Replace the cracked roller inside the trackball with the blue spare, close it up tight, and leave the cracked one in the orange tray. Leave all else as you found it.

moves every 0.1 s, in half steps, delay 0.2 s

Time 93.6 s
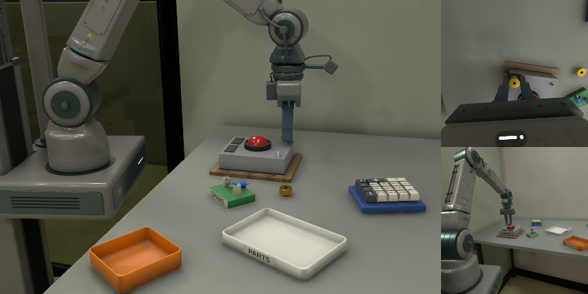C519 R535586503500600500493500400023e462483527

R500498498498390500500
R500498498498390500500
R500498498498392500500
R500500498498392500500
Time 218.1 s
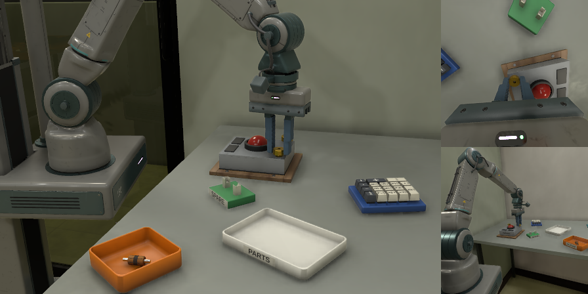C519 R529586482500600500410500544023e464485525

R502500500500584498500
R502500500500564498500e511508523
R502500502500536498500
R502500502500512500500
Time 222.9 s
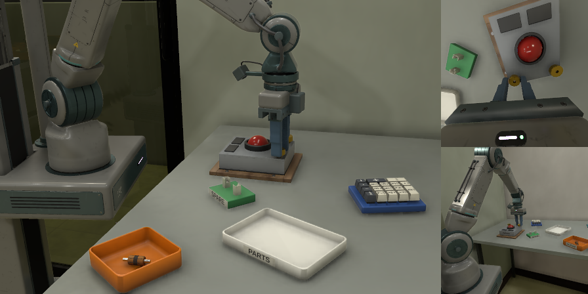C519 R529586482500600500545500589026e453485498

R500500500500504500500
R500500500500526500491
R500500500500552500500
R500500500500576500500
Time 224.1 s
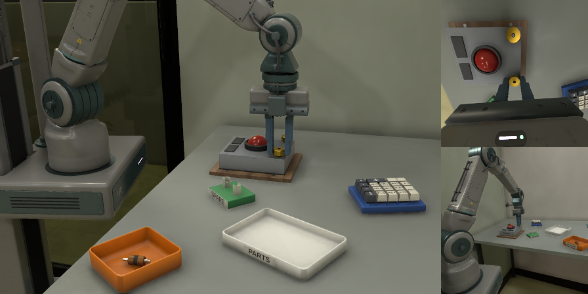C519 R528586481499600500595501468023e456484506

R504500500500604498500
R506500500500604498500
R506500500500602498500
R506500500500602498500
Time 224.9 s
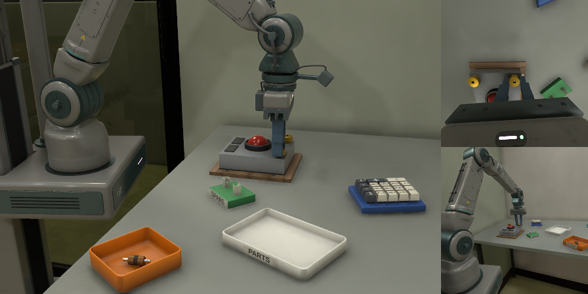C519 R528586482499600501468500405023e460484514

R506500498500604498500
R506500498500604498500
R506500498500602498500
R504500498500602498500
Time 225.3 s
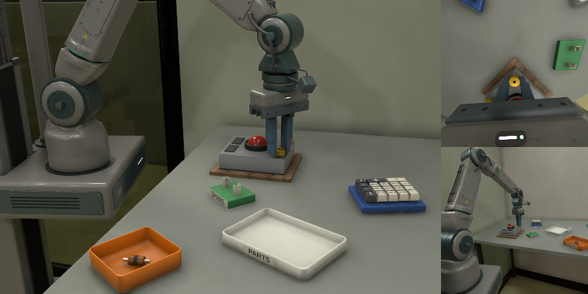C519 R528586482499600501410500456023e461484519

R504500498500604498500
R504500498500606498500
R504500498500604500500
R504500498500596500500
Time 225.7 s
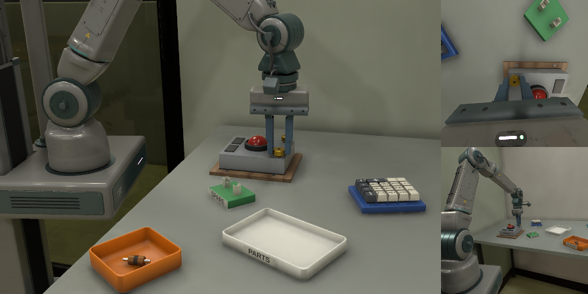C519 R529586482500600501402500520023e463485523

R504500500500584498500
R504500498500574498500
R504500498498570498500
R504500498498558500500
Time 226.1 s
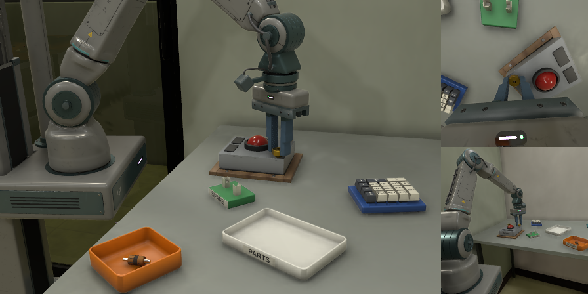C519 R529586482500600501442499581023e466486527

R502500498500544500500
R500500498500526500500
hold
hold
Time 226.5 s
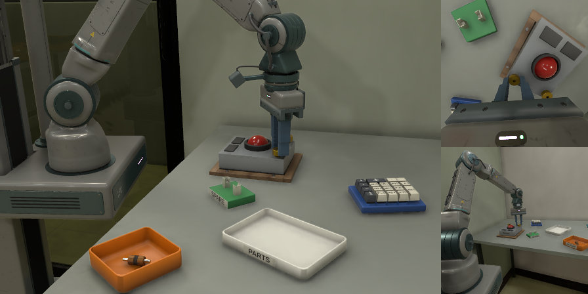C519 R529586482500600500473500596023e467487530

R500500498500518500500
R500500498500532500500e507506514
R500500498500538500500
R500500500500538500500
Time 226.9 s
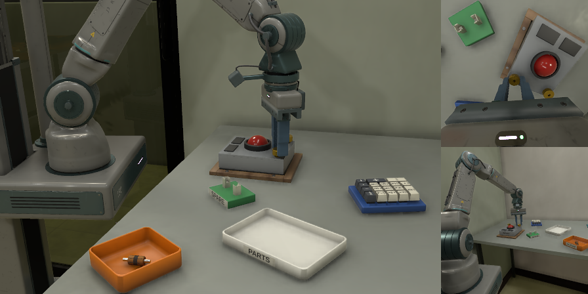C519 R529586482500600500483500599023e468487531

R500500500500526500500
hold
hold
R500502500500502500524
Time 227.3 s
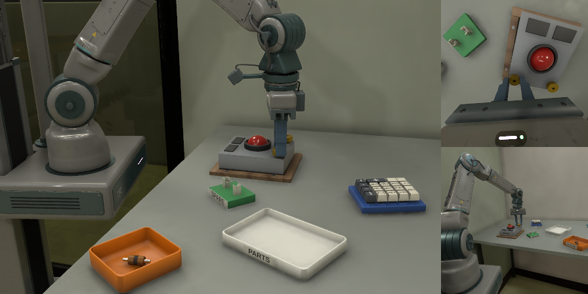C519 R529586481500600500502500600023e469488533

hold
R500500500
hold
R500498500
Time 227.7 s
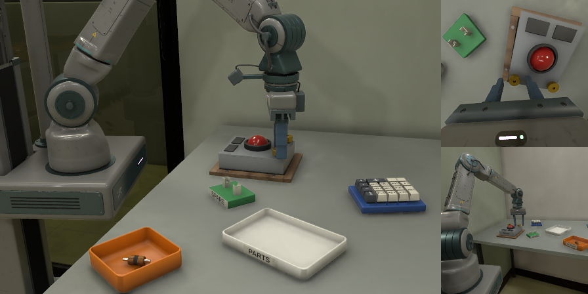C519 R529586481500600500503500600047e469488533

R500492500
R500482500
R502462500
R504442500
R508422500
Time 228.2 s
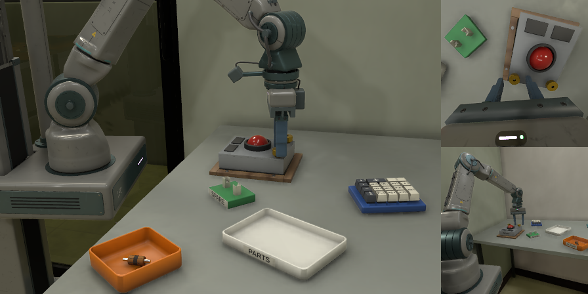C519 R529584481500600500504500600047e468488533

R514408499
R516408499
R516416499
R512438499
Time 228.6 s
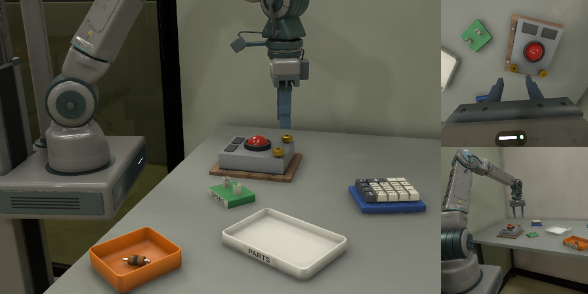C519 R531568481500600500503500600047e464485533

R506462500
R504484500
hold
R500500500
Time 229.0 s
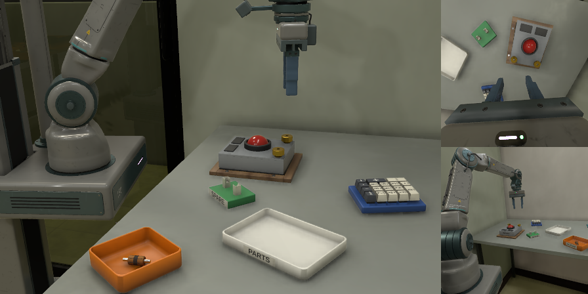C519 R534554481500600500503500600047e463484532

hold
R500500500
hold
hold
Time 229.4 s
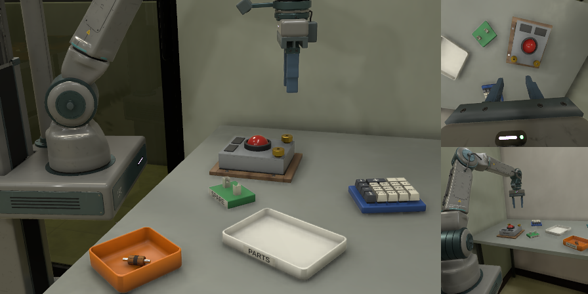C519 R534553481500600500503500600047e463484532

hold
hold
hold
hold
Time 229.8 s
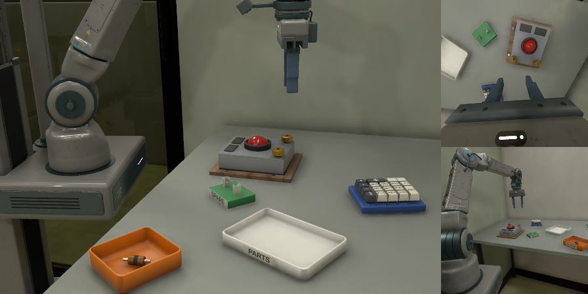C519 R534554481500600500503500600047e463484532

done
